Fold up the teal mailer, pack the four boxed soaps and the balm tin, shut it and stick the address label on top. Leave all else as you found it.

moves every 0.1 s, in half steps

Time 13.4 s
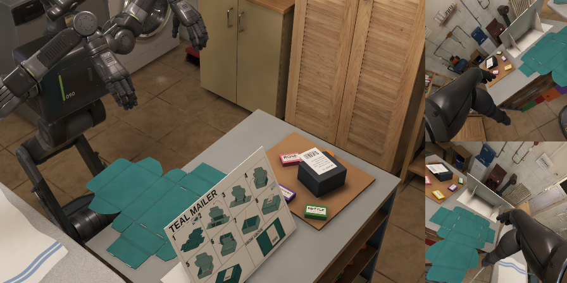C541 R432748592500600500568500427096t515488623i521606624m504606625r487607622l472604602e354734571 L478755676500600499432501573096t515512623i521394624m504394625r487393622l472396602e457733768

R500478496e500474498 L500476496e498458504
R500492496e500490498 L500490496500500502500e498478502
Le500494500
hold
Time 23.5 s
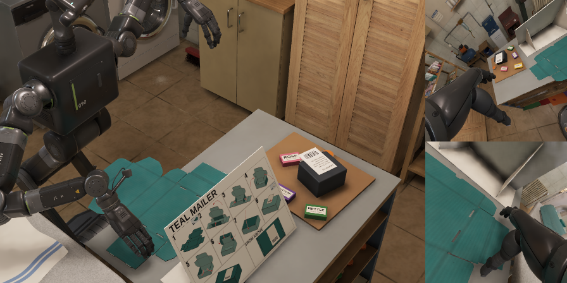C541 R436845535500600500577500436096t515473614i521623612m504624613r487626609l471621588e339806537 L488753674500600500419500559096t515512623i521394624m504394625r487393622l472396602e450728762

Ri500504498
R500506498
R502522498502500502500
R502536500
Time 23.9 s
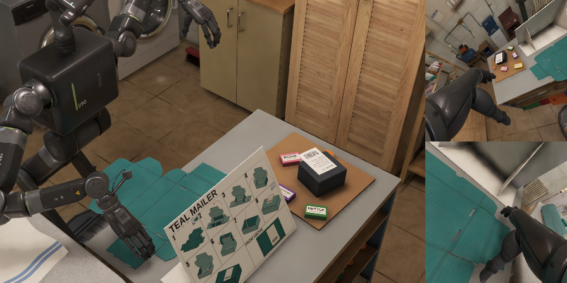C541 R436848535500600501576501436096t515468611i521625611m504625613r487626609l471621588e339807538 L488753674500600500419500559096t515512623i521394624m504394625r487393622l472396602e450728762

R502540500502500502500
R502530500
hold
hold
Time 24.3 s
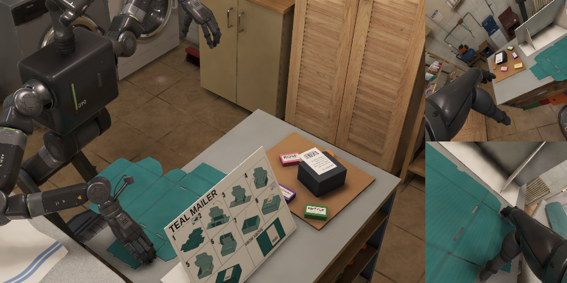C541 R436852535500600501576501436096t515468611i521625611m504626612r487626609l471621588e339809539 L488753674500600500419500559096t515512623i521394624m504394625r487393622l472396602e450728762

hold
hold
R511500515m501499501
R525498530
R536498543502496502500
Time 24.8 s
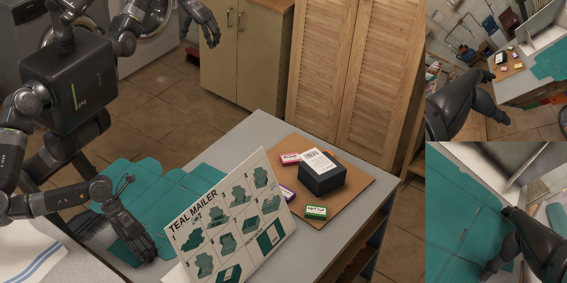C541 R438852537500600501576501435096t515468611i521625611m504626612r487626609l471621588e341811539 L488753674500600500419500559096t515512623i521394624m504394625r487393622l472396602e450728762

R538500543
R540500545500496502500m500499501
R536496541500496500500e545512506
R524474524i501499501e534496497
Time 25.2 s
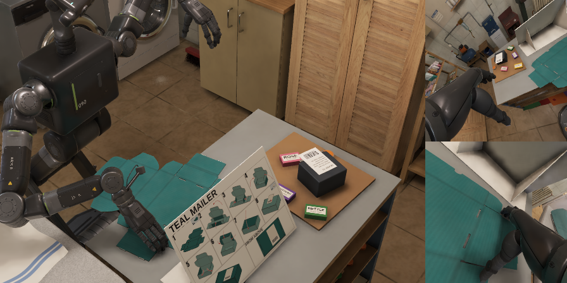C541 R445852546499600501578501437096t515468611i520625611m504626613r487626609l471621588e350815541 L488753674500600500419500559096t515512623i521394624m504394625r487393622l472396602e450728762

R512448505m500499501
R510432495m500500499
R512432497
R510454499
